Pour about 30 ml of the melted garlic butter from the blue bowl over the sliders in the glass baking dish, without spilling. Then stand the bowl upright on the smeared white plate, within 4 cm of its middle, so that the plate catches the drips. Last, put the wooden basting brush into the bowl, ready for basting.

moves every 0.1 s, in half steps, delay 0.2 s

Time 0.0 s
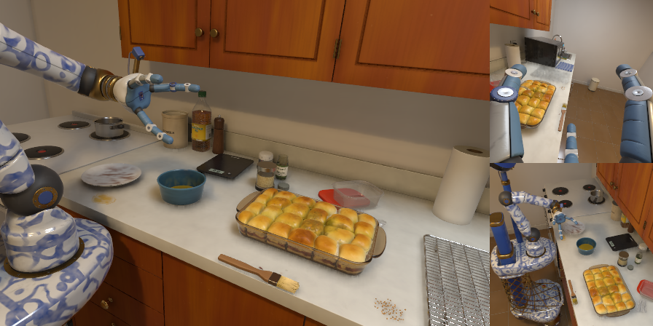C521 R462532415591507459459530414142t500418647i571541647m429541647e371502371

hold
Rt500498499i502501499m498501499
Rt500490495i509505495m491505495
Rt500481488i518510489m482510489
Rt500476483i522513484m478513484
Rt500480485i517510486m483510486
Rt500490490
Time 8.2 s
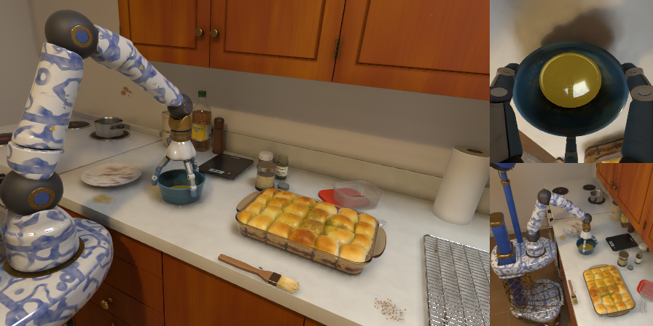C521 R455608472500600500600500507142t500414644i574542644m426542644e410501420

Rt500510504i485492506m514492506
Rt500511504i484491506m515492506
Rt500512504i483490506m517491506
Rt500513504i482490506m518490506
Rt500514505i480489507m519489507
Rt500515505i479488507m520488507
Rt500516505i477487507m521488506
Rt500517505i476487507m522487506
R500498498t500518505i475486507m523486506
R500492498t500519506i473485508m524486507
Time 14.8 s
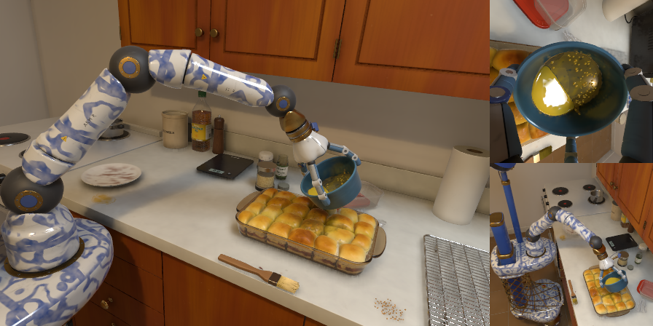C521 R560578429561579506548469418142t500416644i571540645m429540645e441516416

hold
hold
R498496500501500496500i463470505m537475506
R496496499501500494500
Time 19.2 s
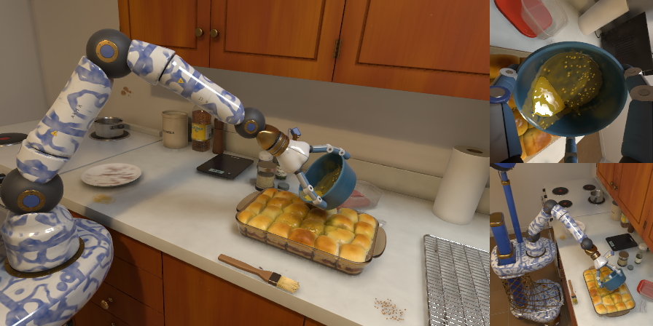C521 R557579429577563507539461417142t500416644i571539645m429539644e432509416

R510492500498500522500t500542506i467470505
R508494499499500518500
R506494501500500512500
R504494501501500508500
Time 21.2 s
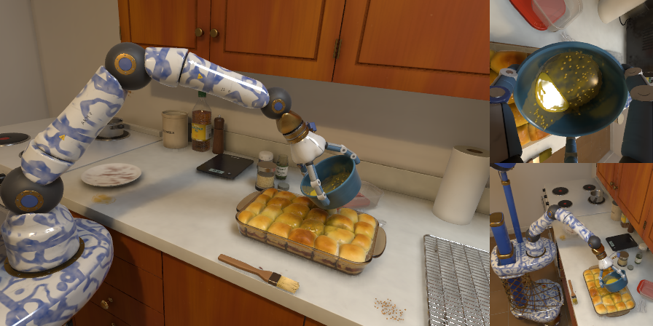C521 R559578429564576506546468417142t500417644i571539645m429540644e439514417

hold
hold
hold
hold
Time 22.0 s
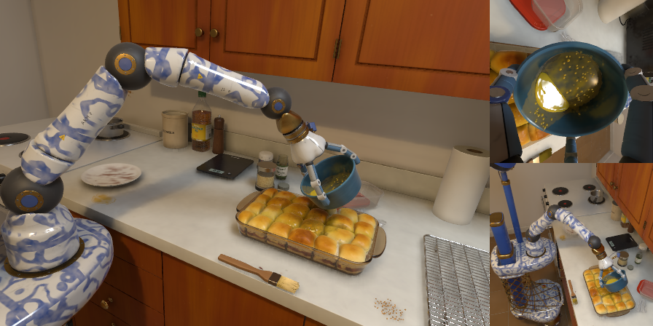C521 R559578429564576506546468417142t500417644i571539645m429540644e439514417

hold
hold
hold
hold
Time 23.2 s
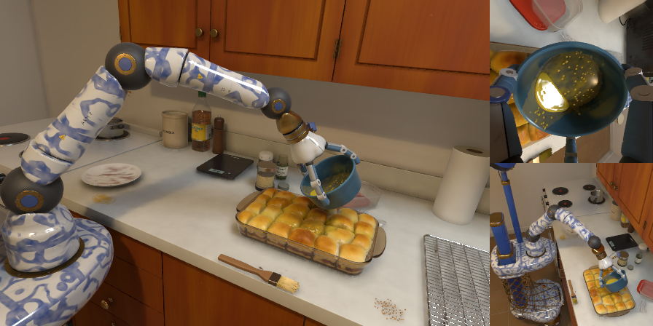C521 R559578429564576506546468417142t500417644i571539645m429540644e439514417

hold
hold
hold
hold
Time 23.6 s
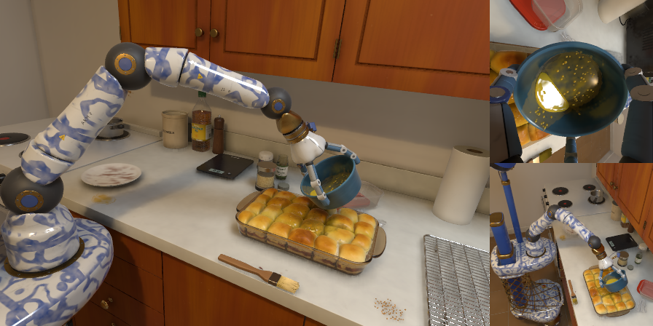C521 R559578429564576506546468417142t500417644i571539645m429540644e439514417

hold
hold
Rt500542507i470471506m530476507
hold
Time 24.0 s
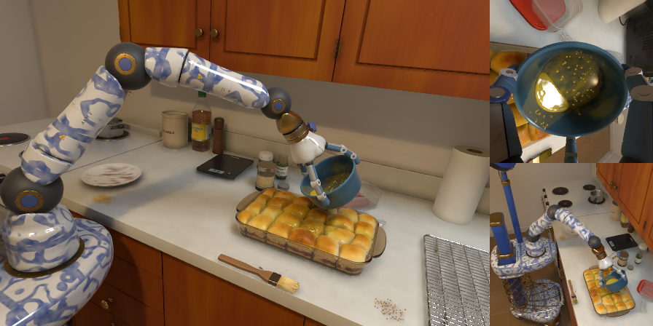C521 R559578429564576506546468417142t500417644i571539645m429540644e439514417

hold
hold
hold
hold
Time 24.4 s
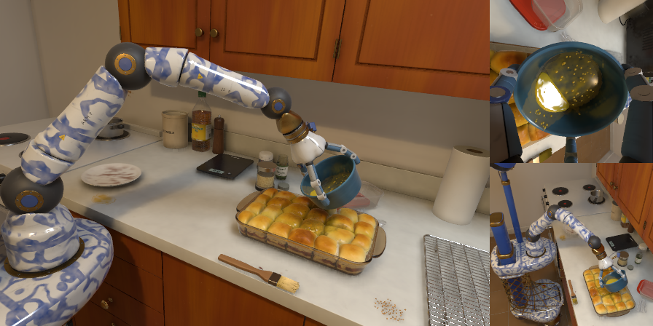C521 R559578429564576506546468417142t500417644i571540645m429540644e439514417

hold
hold
hold
hold
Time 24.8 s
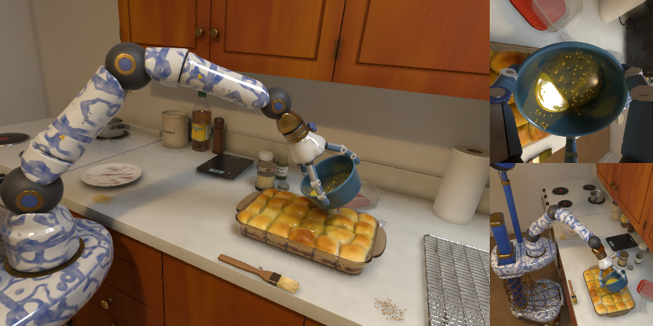C521 R559578429564576506546468417142t500417644i571540645m429540644e439514417

hold
hold
hold
hold
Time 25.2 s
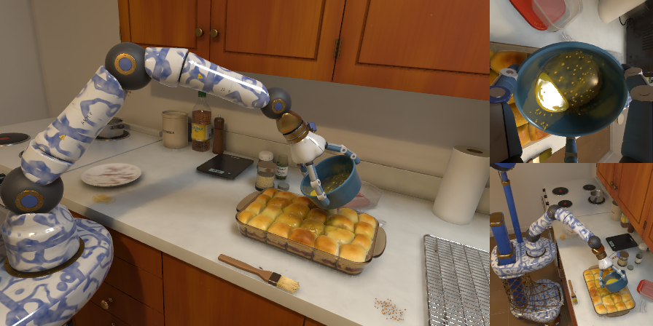C521 R559578429564576506546468417142t500417644i571540645m429540644e439514417

hold
hold
hold
hold
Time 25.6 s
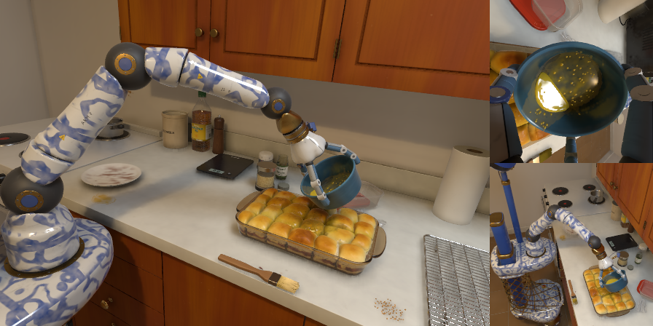C521 R559578429564576506546468417142t500417644i571540645m429540644e439514417

hold
hold
hold
R494496501500498502500i471471505m530476506
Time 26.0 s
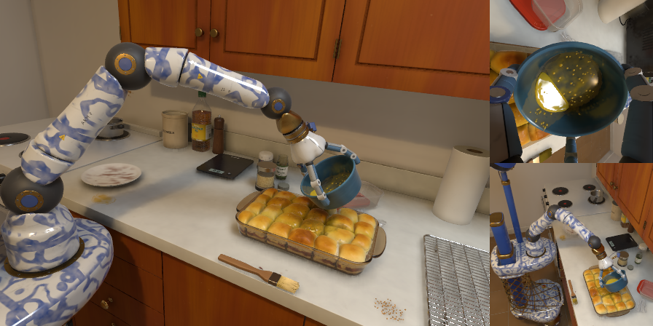C521 R559578429564576506546468417142t500417644i571540645m429540644e439514417

R485496506499498506500
R474496510498496510500
R463498514497494516500
R450498520496492522500
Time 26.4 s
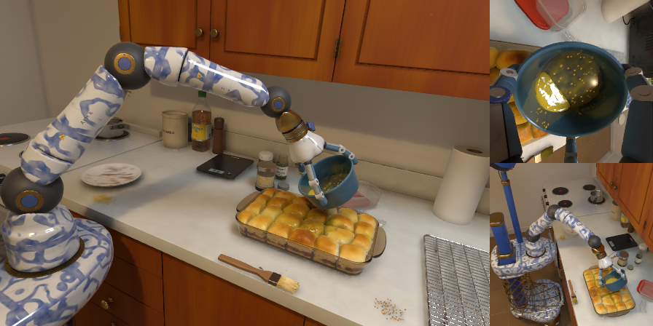C521 R555578430560580507550470419142t500417644i571540644m429540644e438514417

R439496526496488526500
R428498531495486528500
R420500533493484529500
R413502538491480529500
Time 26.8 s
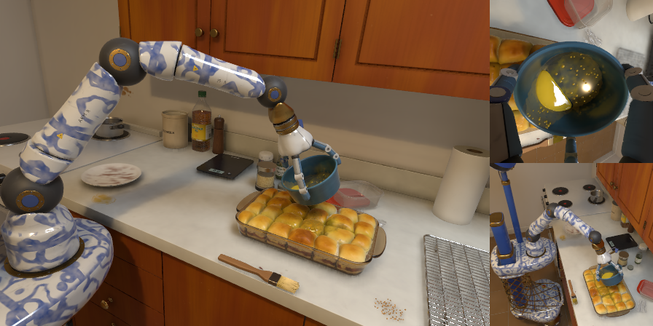C521 R544579435545589508560476424142t500417644i571540644m429540644e435511417

R408502540492476527500
R406502539492474525500e473482494
R402504543490470523500
R400506542491468521500
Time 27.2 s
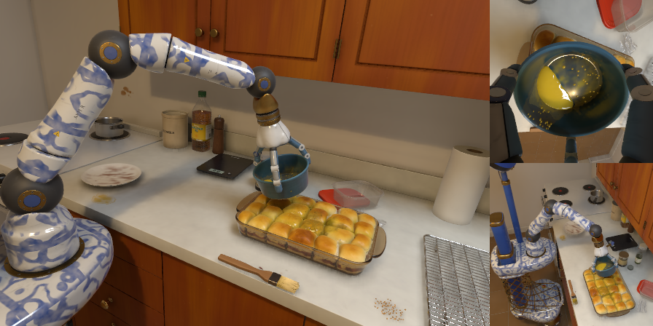C521 R522580443524597507577485438142t500417644i571540644m429540644e429508417

R398506544491468521500
R398506544491468521500
R397506546491468519500i471471506m528475506
R395506546491468515500
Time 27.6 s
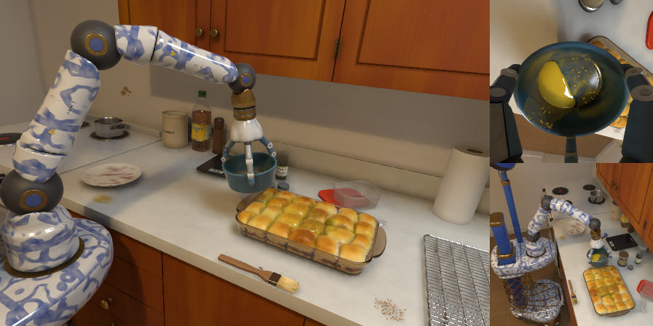C521 R502582451511599505590492457142t500417644i572540644m429540644e422504416

R398506544494468513500
R415504537496474510500
R434502530497480506500
R443502525499482504500
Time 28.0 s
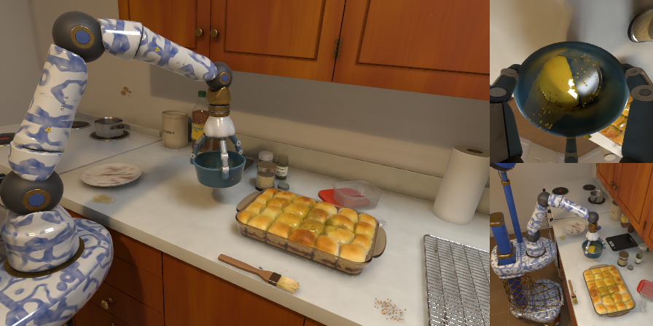C521 R482584459503600501597498478142t500417644i572540644m429540644e414501416

R445500523499482504500
R444500523500482502500
R445502523500484502500
R444502523500484502500
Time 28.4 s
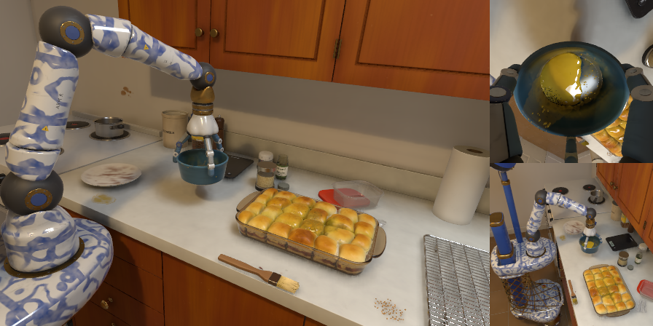C521 R468585465501600500600499493142t500417644i572540644m429540644e409499414

R445500525500484500500
R443500525500482500500
R445500523500482500500
R445502523500482502500
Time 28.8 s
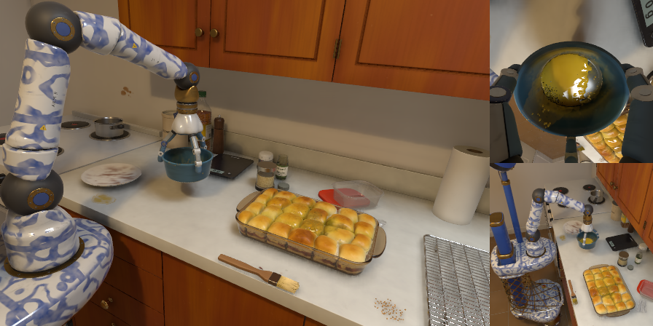C521 R458586469501600500600499503142t500417644i572540644m429540644e404498412

R444502523500484502500
R444500523500484500500i470472506m527475506
R445500523500484500500
R445502523500482502500
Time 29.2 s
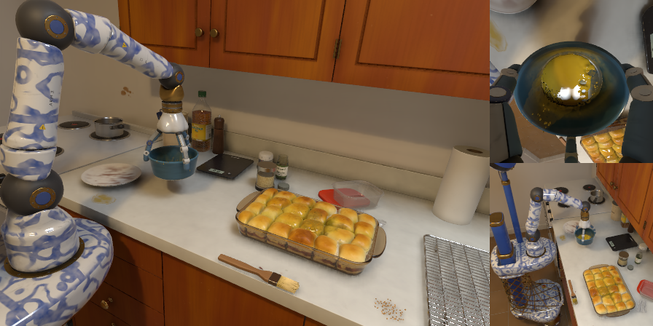C521 R446587474501600500599499516142t500417644i572540644m429540644e401497411

R445502523502482502500
R444500523502482500500
R444500523500484500500
R445500523500484500500
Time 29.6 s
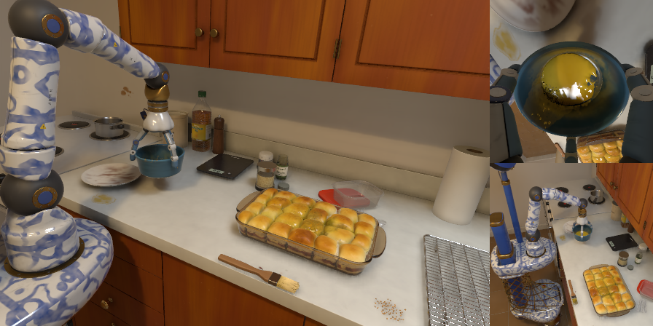C521 R434588479501600500596499529142t500417644i572540644m429540644e398497411

R445502523500484502500
R444502523500482502500
R445502523500484500500
R448502522500484500500
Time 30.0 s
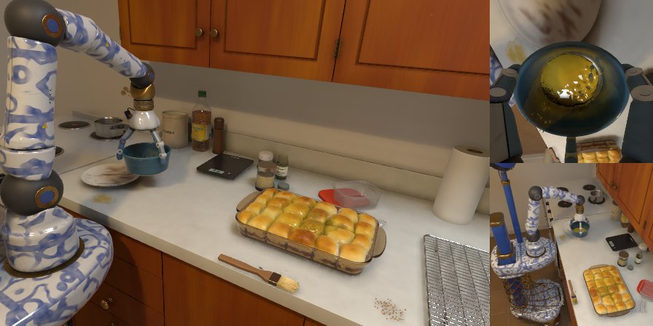C521 R420590484501600500591500542142t500417644i572540644m429540644e397497412

R444502523502482502500
R428508531502478502500m526474506
R411512536500476500500
R411518536500478500500
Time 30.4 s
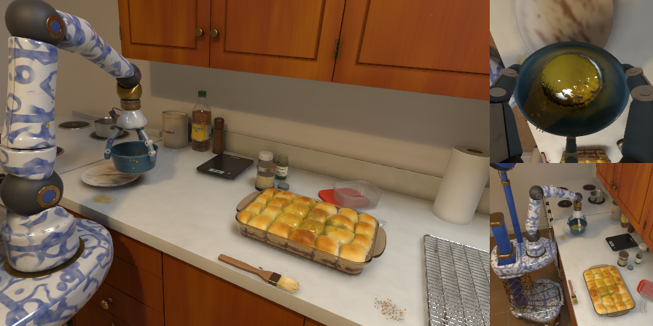C521 R409591489500600500585500553142t500417644i571540644m429540644e396497414

R422522532500480500500
R437524524502484502500
R452524519502488502500
R468522511
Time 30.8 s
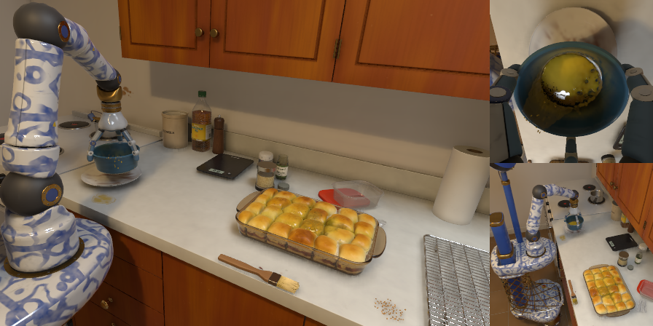C521 R391597496501600500576500565142t500417644i571540644m429540644e395499421

R478518509500496500500
R489512504
R496506501
hold
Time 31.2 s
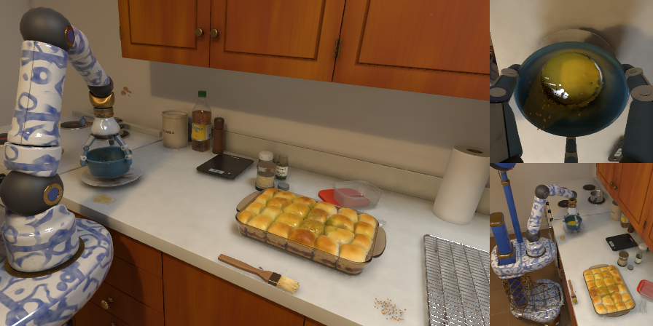C521 R387601497501600500574500567142t500417644i571540644m429540644e394501425

R502498498
hold
hold
hold
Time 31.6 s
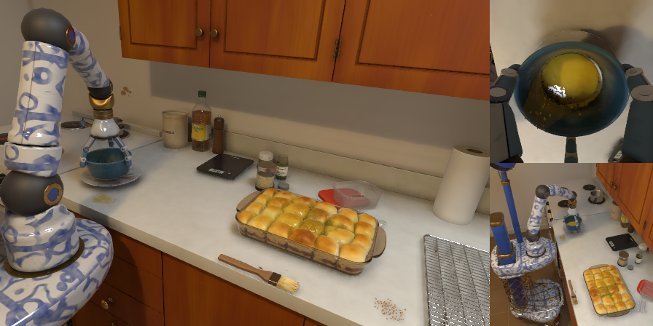C521 R387602497501600500574500567142t500417644i571540644m429540644e394501426

hold
hold
hold
hold
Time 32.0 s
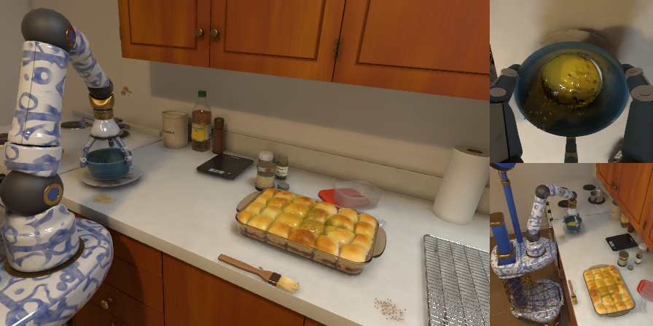C521 R387602497501600500574500567142t500417644i571540644m429540644e394501426

R500496500
hold
hold
hold
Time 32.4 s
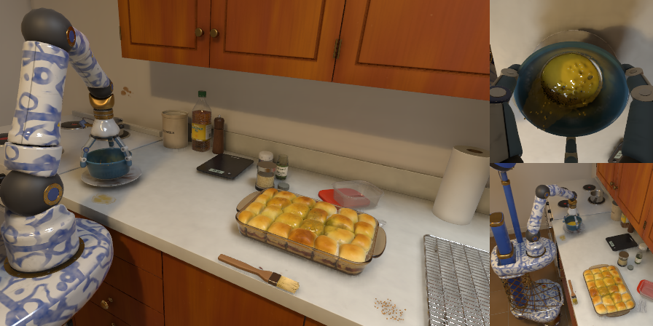C521 R387602497501600500574500567142t500417644i571540644m429540644e394501426

hold
hold
hold
hold
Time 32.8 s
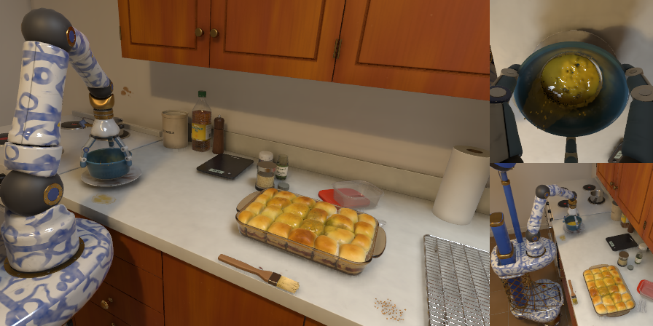C521 R387602497501600500574500567142t500417644i571540644m429540644e394501426

hold
hold
hold
hold
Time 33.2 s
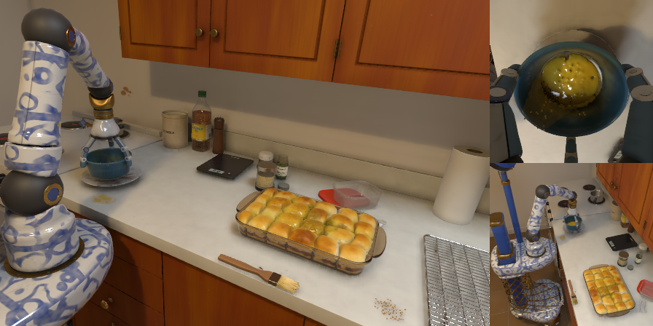C521 R387602497501600500574500567142t500417644i571540644m429540644e394501426

hold
hold
hold
hold
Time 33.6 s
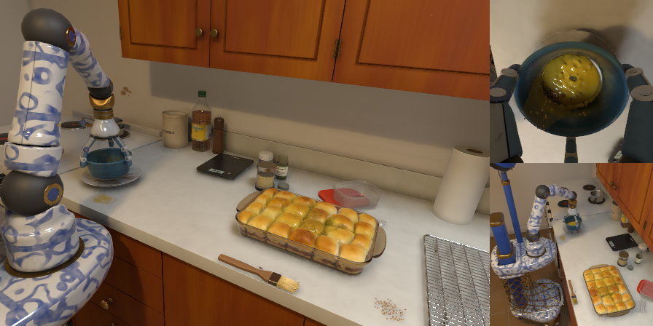C521 R387602497501600500574500567142t500417644i571540644m429540644e394501426

hold
hold
hold
hold
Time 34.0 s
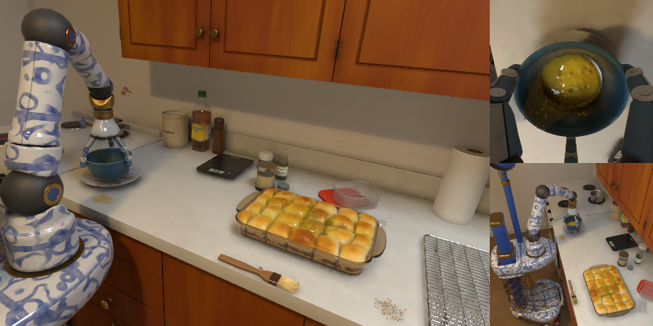C521 R387602497501600500574500567142t500417644i571540644m429540644e394501426

hold
hold
hold
hold
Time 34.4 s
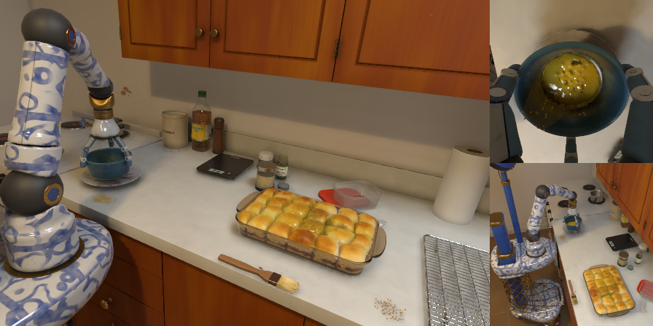C521 R387602497501600500574500567142t500417644i571540644m429540644e394501426

hold
hold
hold
hold
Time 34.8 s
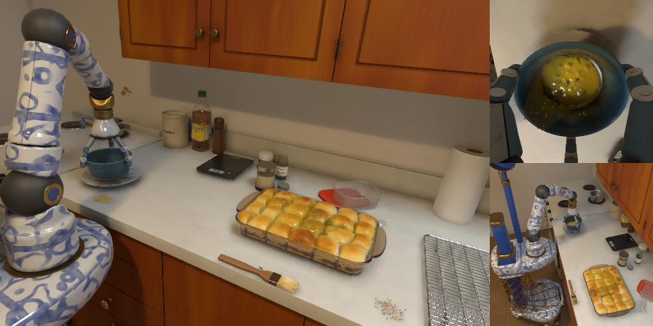C521 R387602497501600500574500567142t500417644i571540644m429540644e394501426

hold
hold
hold
hold
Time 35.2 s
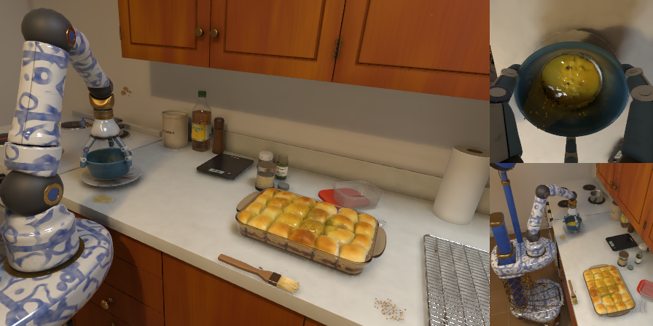C521 R387602497501600500574500567142t500417644i571540644m429540644e394501426

hold
hold
hold
hold
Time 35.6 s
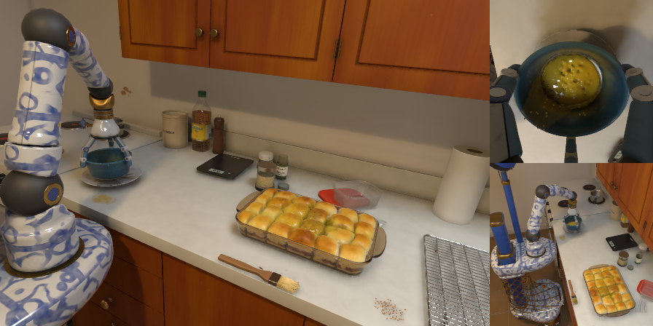C521 R387602497501600500574500567142t500417644i571540644m429540644e394501426

hold
hold
hold
hold
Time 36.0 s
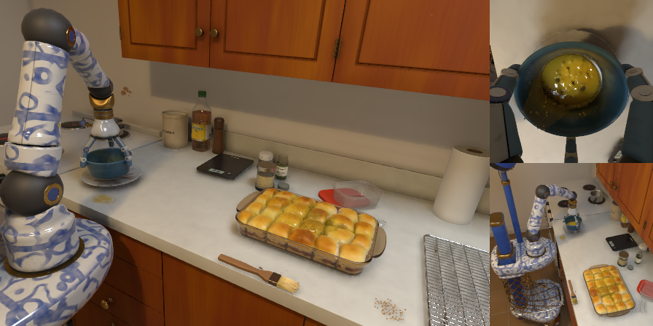C521 R387602497501600500574500567142t500417644i571540644m429540644e394501426

hold
hold
R500498500
R500502500
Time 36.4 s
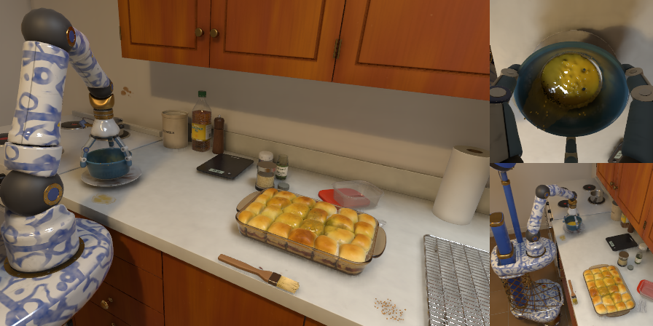C521 R387602497501600500574500567142t500417644i571540644m429540644e394501426

R500506500
R500508498
R500508498
R500508500
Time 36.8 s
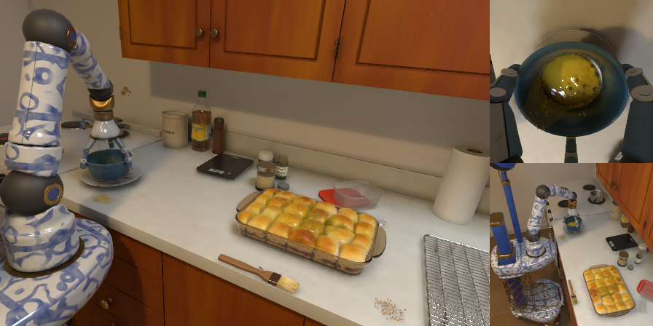C521 R387604497501600500574500567142t500417644i571540644m429540644e395501427

R500508500
R500508500
R500508500
R500496500
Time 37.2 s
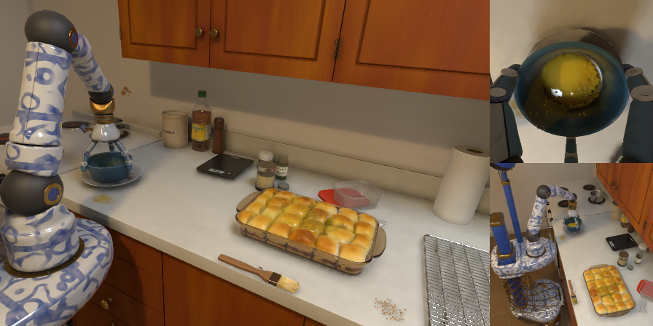C521 R387606497500600500574500567142t500417644i571540644m429540644e395502428

hold
hold
R500496498
hold
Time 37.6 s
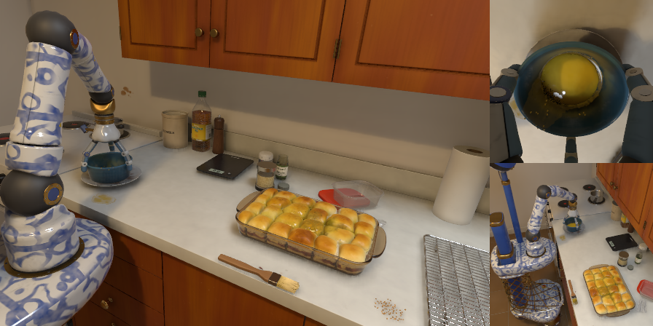C521 R387606497500600500574500567142t500417644i571540644m429540644e395502428

hold
hold
hold
hold
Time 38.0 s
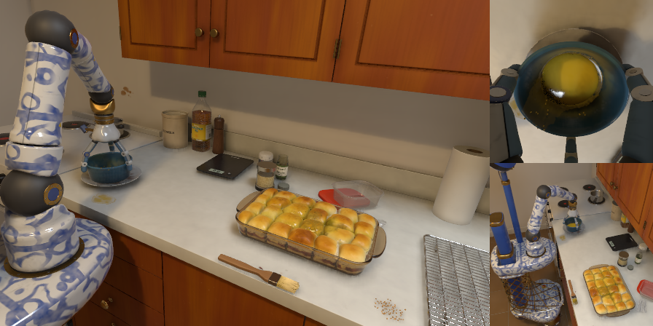C521 R387606497500600500574500567142t500417644i571540644m429540644e395501428

hold
R500500500t501529506i477483506m519485506
Rt500508503i494494503m505495503
Rt500499500i500500501m500500501
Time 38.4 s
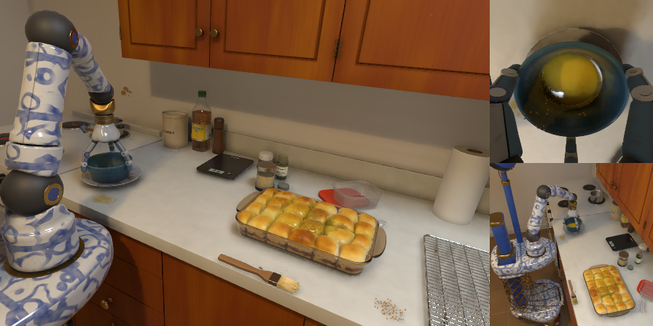C521 R387606497500600500574500567142t500417644i571541644m429541644e395502428

Rt500498500i501499501m500500501
R498498498t500499500i501499501m500499501
Rt500499501i500499501m500499501
Rt500497499i503501500m498501500
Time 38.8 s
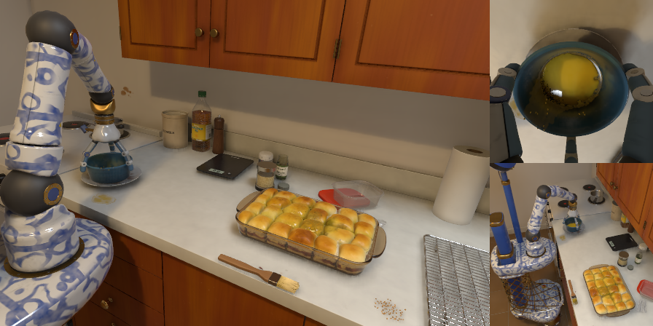C521 R387606497500600500574500567142t500414643i575543643m425543643e395502428

Rt500492496i506503497m494504497
R500500500t500487491i511506492m489507492
Rt500489492i510506491m489507491
Rt500494495i506504494m494504494
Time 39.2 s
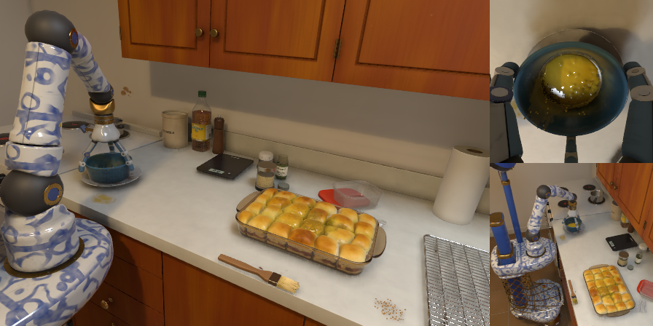C521 R387606497500600500574500567142t500403638i583547639m418547639e395501428

Rt500499498i502502497
Rt500501500
hold
hold
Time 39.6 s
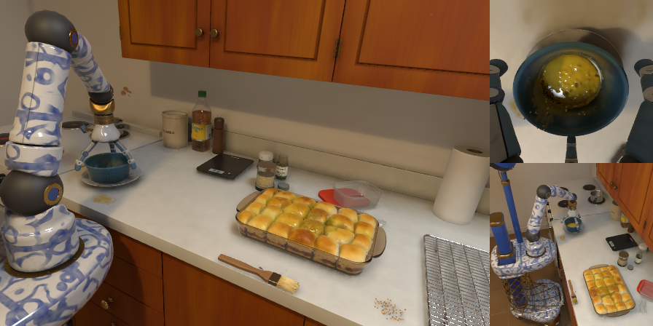C521 R387606497501600500574500567142t500401635i586550635m414550635e395501428

hold
hold
hold
hold
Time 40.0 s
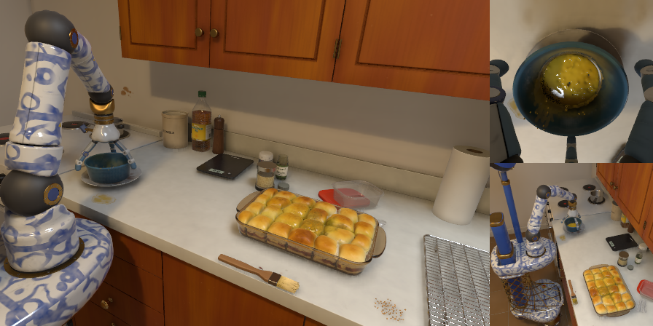C521 R387606497501600500574500567142t500401635i586550635m414550635e395501428

hold
R500492500
R500480498t500502502i498499502m503498502
R505464497502500500500i496498503m505497504
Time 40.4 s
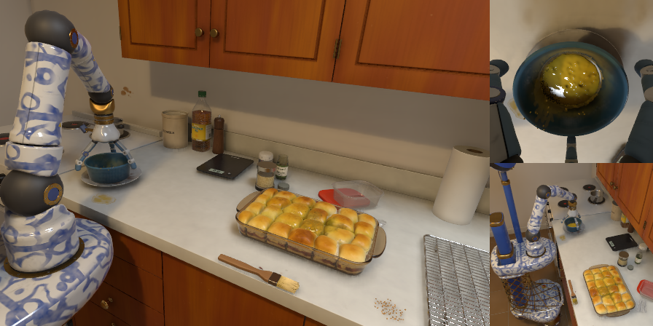C521 R387605497501600500574500567142t500401635i586550635m414550635e395501427

R511450494504498501500t500510505i486492508m515491508
R522438487506496499500t500504503i496498503m503498503
R536430476509496497500t500506505i496497504m504498504
R557436463511494494500t500507506i495497505m504498505
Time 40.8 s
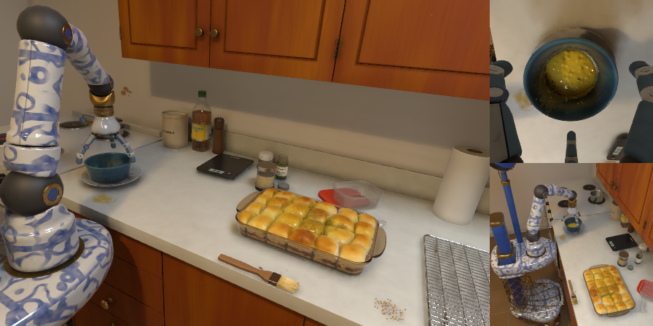C521 R389596496500600503573498568142t500408639i578545641m423544641e394499420

R571448453511492492500t500510506i492495506m509495506
R566468454510494491500t500511505i490494505m512493505
R557484461506496491500t500510502i490494503m512493502
R552492466503496492500t500507501i491495501m510494500
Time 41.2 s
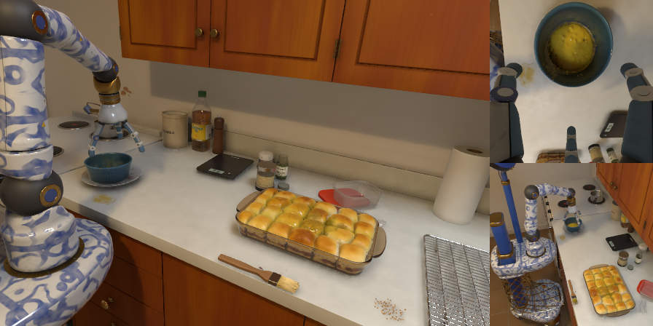C521 R402585488504599512570488571142t500417646i572542645m429541646e390496404

R550494466503496492500t500504500i493496500m505497500
R553496464504498490500t500503500i492495500m506497500
R553498462504498490500t500506500i490494500m509495500
R553498462503498492500t500510500i491495500
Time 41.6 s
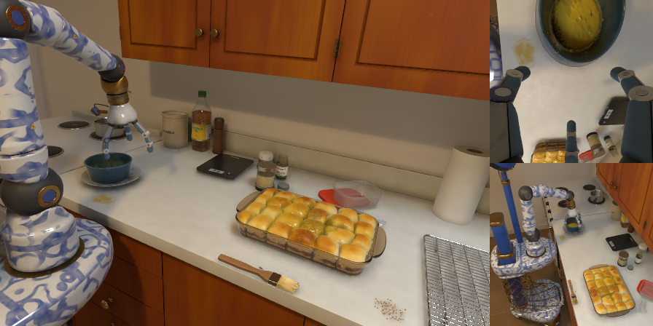C521 R415583480510598516566481572127t500425647i560535647m440535647e388495396

R553498462503496492500t500510500i495497500m504497500
R553498462504496490500t500509500i493497500m506496500
R553500462504498490500t500507500i490495500m510494500
R553498462504498490500t500507500i491495500m509495500
